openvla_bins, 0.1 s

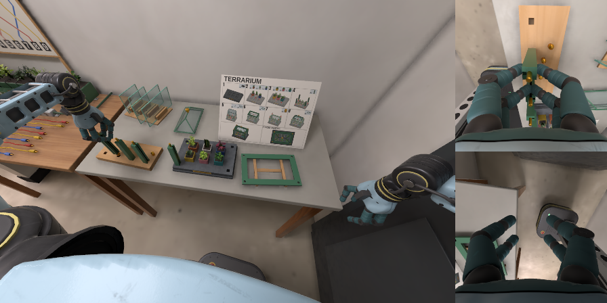R 391 178 512, 0 60 80, -2 80 -60, 46, tips 19 -31 131, 19 31 131, -19 30 131, -19 -30 131. L -478 -57 643, 0 60 80, 23 -78 58, 13, tips 19 13 130, 19 -16 131, -19 -5 127, -19 5 127. Base. Head 15 53. Camera 636, 0 -60 -80

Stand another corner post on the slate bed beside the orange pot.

128 128 128 128 128 128 103 128 128 128 128 128 128 128 128 128 128 128 128 136 118 123 128 128 127 1 128 128 128 128 128 128 128 128 128 128 128 128 128 128 128 128 128
